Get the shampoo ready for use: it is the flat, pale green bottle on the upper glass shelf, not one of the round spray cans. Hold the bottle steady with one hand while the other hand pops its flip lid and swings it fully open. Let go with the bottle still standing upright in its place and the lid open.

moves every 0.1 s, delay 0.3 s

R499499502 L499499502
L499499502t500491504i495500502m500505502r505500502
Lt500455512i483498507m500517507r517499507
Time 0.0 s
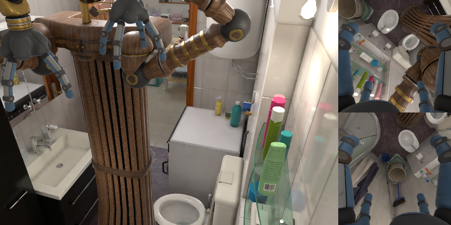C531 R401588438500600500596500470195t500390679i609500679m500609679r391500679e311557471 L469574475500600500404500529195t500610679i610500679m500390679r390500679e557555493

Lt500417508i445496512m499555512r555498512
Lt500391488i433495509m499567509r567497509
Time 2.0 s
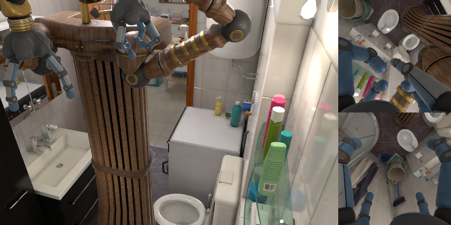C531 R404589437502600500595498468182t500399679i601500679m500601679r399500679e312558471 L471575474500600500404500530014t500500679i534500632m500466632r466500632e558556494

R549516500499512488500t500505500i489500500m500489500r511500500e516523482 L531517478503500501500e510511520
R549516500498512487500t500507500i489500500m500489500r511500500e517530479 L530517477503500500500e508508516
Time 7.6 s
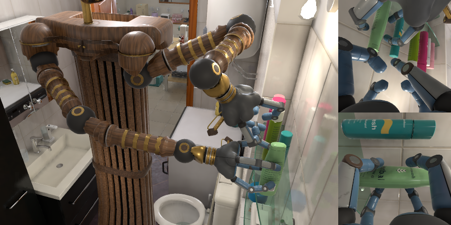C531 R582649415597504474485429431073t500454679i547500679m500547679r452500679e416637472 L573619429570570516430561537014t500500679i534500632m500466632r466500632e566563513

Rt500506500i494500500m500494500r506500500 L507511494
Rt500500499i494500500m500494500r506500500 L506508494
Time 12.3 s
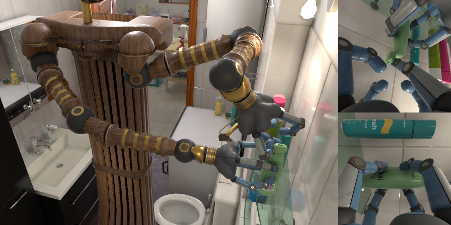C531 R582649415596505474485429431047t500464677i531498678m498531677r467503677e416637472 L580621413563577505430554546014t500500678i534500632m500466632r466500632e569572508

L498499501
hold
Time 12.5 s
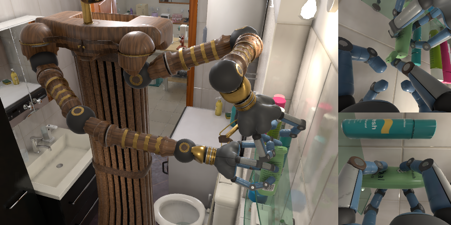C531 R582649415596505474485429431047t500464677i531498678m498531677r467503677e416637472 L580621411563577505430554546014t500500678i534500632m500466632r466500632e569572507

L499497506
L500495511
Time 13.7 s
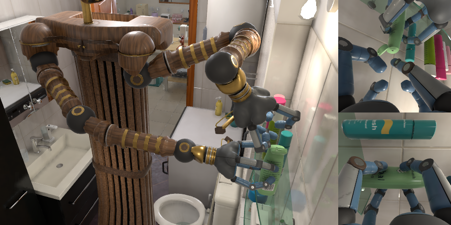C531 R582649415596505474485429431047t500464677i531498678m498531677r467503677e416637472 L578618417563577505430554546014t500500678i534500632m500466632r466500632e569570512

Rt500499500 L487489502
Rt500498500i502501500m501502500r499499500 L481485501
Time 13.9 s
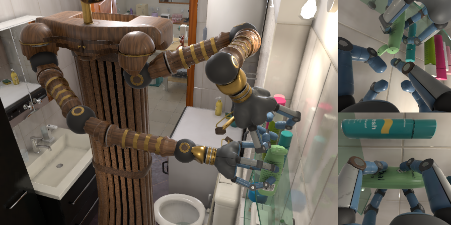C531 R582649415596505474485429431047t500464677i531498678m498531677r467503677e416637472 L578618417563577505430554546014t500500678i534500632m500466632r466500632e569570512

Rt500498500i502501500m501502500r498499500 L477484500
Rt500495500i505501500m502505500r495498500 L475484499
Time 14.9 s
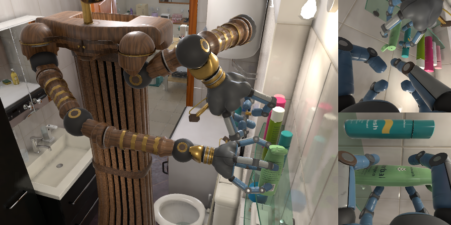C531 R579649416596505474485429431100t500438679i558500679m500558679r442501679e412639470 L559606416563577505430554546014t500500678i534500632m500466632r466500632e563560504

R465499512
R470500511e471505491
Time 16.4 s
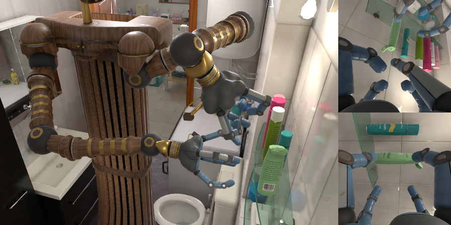C531 R553649423596505474485429431111t500434679i565500679m500565679r434500679e381651459 L556605415563577505430554546014t500500678i534500632m500466632r466500632e562558503

hold
hold
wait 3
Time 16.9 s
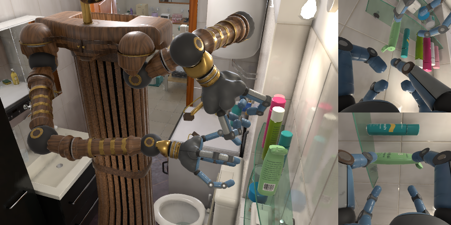C531 R553649423596505474485429431111t500434679i565500679m500565679r434500679e381651459 L556605415563577505430554546014t500500678i534500632m500466632r466500632e562558503

hold
hold
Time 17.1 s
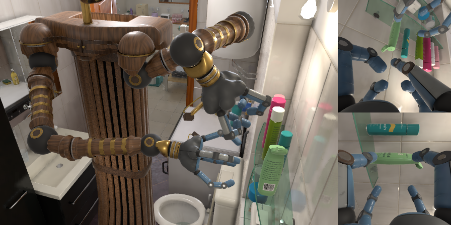C531 R553649423596505474485429431111t500434679i565500679m500565679r434500679e381651459 L556605415563577505430554546014t500500678i534500632m500466632r466500632e562558503

hold
hold
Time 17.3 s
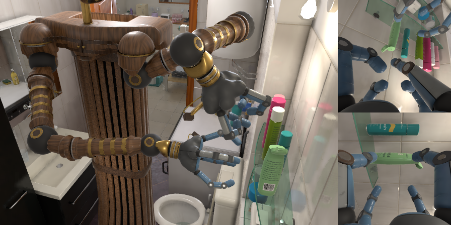C531 R553649423596505474485429431111t500434679i565500679m500565679r434500679e381651459 L556605415563577505430554546014t500500678i534500632m500466632r466500632e562558503

done
